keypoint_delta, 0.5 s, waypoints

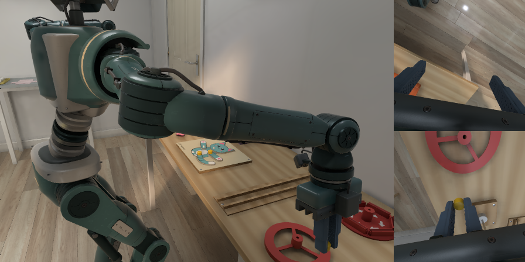R 243 365 363, 7 99 -15, 91 0 42, 17. L -428 202 1339, 0 100 0, -64 0 77, 110. Base. Camera 469, 0 37 93, 100 -1 0

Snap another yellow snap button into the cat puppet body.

R446502688513501508483501494 L500500500 B500500500
